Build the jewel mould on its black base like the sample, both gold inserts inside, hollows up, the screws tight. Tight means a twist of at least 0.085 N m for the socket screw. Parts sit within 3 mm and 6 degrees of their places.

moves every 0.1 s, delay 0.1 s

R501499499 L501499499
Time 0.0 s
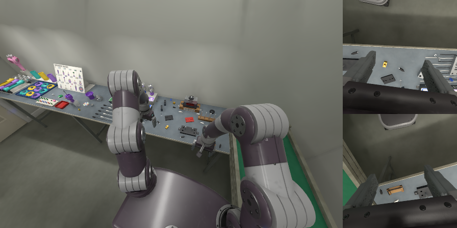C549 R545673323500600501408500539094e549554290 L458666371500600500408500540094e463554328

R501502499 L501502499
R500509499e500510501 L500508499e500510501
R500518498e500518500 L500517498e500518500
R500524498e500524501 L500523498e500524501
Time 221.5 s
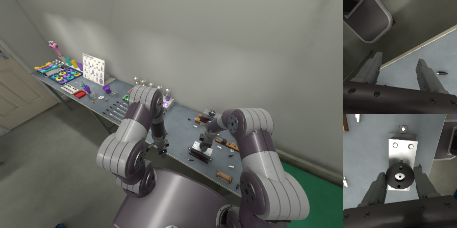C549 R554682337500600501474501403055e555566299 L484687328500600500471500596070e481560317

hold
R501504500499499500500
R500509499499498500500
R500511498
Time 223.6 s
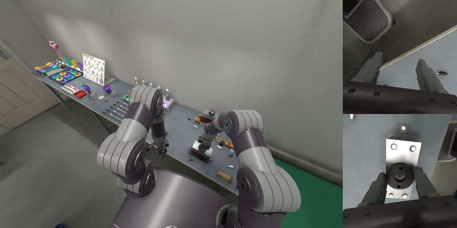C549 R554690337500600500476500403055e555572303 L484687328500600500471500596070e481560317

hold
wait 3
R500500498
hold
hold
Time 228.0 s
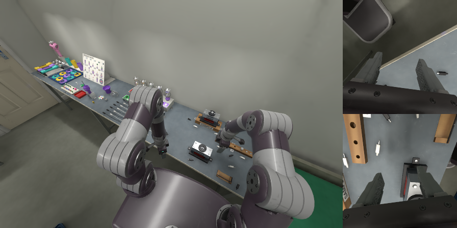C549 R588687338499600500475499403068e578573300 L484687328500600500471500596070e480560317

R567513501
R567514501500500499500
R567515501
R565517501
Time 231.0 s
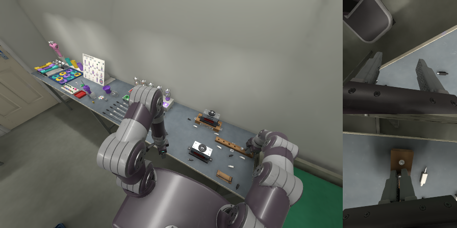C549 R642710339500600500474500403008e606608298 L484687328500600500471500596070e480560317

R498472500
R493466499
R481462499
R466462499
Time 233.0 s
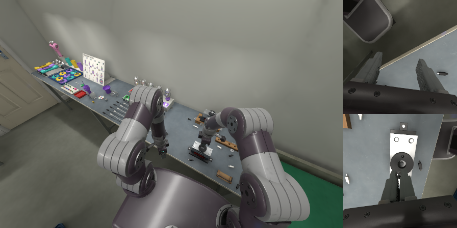C549 R551679339501600500474500404008e554565298 L484687328500600500471500596070e481560317

R497506499
hold
R500500499
hold
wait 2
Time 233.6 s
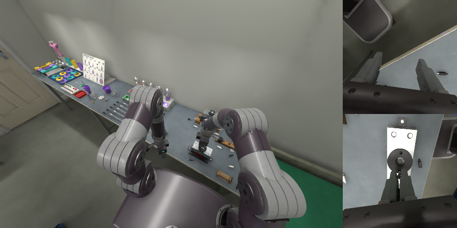C549 R550682339500600500474500404008e552567299 L484687328500600500471500596070e481560317

hold
R501499499
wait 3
R500500499
R499502500
R499503500
R500504500
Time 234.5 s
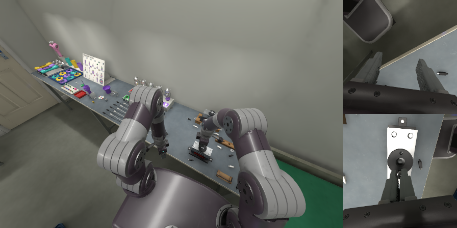C549 R549682339500600500474500404008e552567299 L484687328500600500471500596070e481560317

R500504499
R500504499
R500504499
R500505499
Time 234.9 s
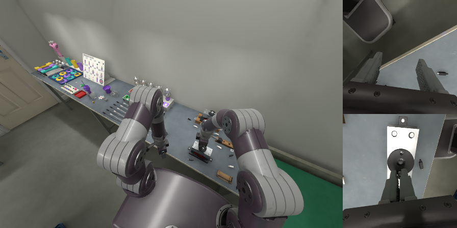C549 R549685340500600500474500404008e552569301 L484687328500600500471500596070e481560317

R500505499
R500504499
R501504499
R501504499
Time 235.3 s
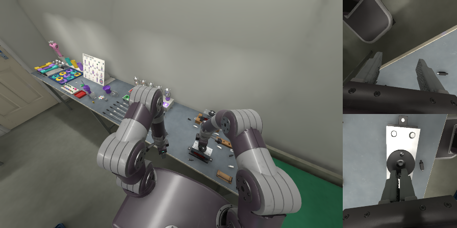C549 R549687339500600500474500404008e552570302 L484687328500600500471500596070e481560317

R500504499
R500499499
hold
hold
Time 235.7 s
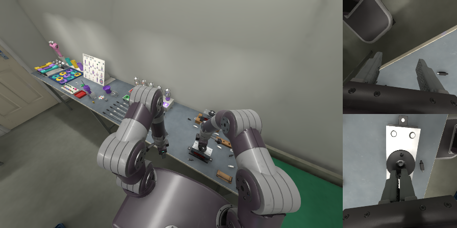C549 R549687339500600500474500404008e552570302 L484687328500600500471500596070e481560317

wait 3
R500500499
hold
hold
R500500499500500500540
R500500499500500500540
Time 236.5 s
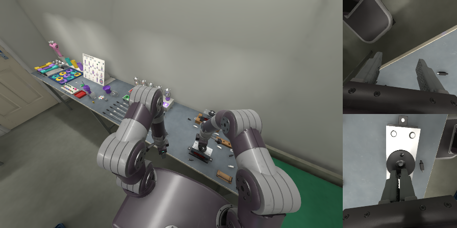C549 R549687339500600500474500404013e552570302 L484687328500600500471500596070e481560317

R500500499500500500537
hold
R501495499
R501487499
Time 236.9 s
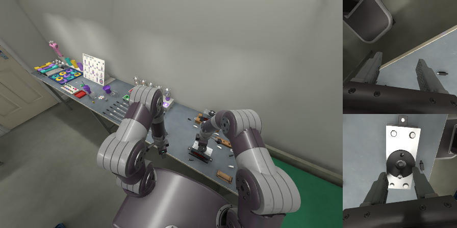C549 R549687339500600500474500404050e552570301 L484687328500600500471500596070e481560317

R505483499
R514486498
R530492497
R546498497
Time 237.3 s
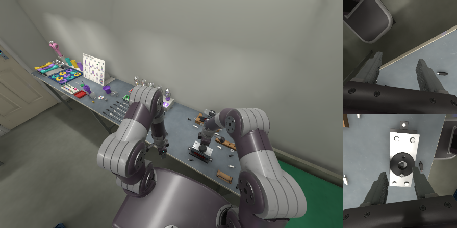C549 R556681339500600500474500403050e556566299 L484687328500600500471500596070e481560317

R558503496
R564507496
R566509496
R565510496
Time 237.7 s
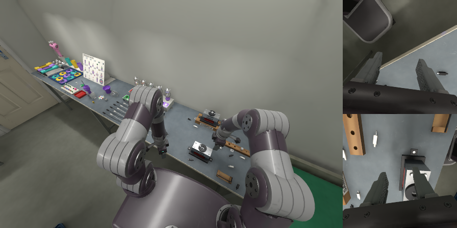C549 R581684338499600500474500404050e571569299 L484687328500600500471500596070e480560317

R565510496
R565511496
R566513496
R566514497
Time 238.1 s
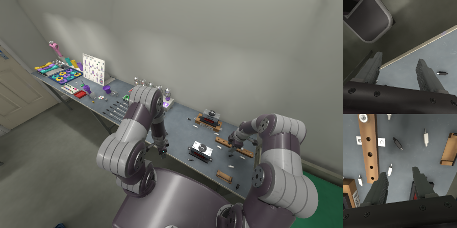C549 R608689337499600500474500403050e587577298 L484687328500600500471500596070e480560317

R565515496
R564516496
R562517497
R558519497
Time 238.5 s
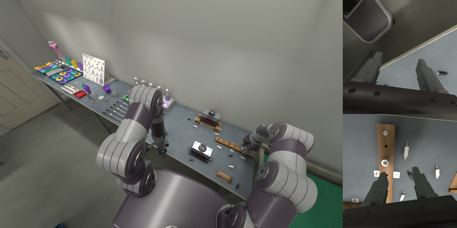C549 R631695336499600500474499403050e599586297 L484687328500600500471500596070e480560317

R547518498
R531516498
R516511499501500499500
R506504500
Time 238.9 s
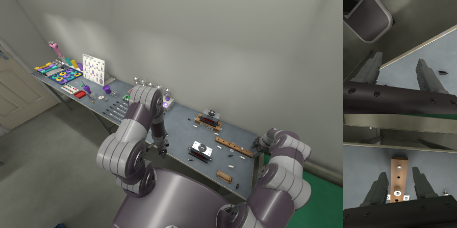C549 R648703335499600500474500403050e609603295 L483687328500600500471500596070e480560317

hold
hold
hold
hold
hold
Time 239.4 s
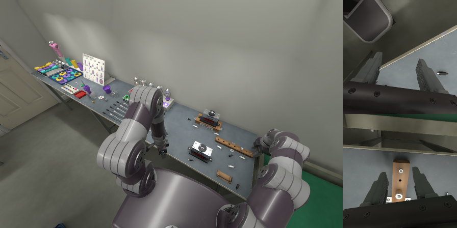C549 R649703335500600500474500403050e610604295 L484687328500600500471500596070e480560317

R498499500
hold
hold
hold
R498502499500500500470
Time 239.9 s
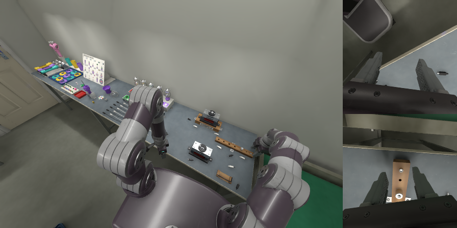C549 R649703335500600500474500403050e609604295 L484687328500600500471500596070e480560317

R497507498
R497512498
R498515499
R499513500
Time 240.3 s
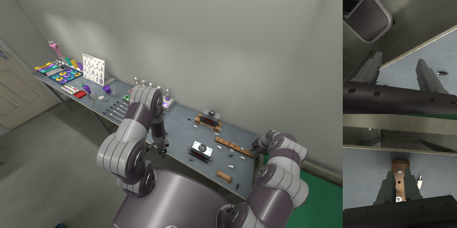C549 R648708335500600500474500403020e610607295 L484687328500600500471500596070e480560317

R499509499
hold
hold
hold
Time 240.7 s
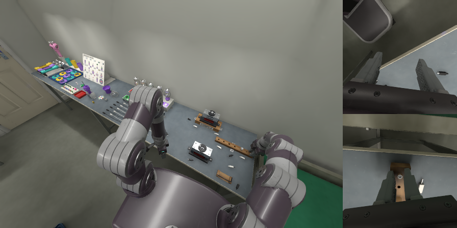C549 R648710335500600500474500403020e610610295 L484687328500600500471500596070e480560317

R499499500
R499499500500500500480
hold
hold
hold
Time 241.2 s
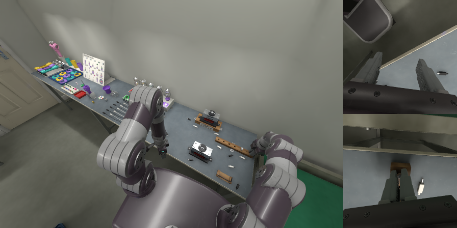C549 R648710335500600500474500403008e610610295 L484687328500600500471500596070e480560317

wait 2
R500492499
R499484499
R498478499
R495476499500499500500
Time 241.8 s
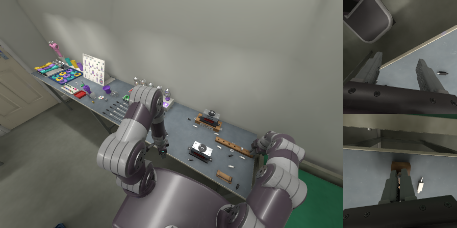C549 R648706335500600500474500403008e609605295 L483687328500600500471500596070e480560317

R486477499500495500500
R474479499500492500500
R461480499499488500500
R451479498499484501500
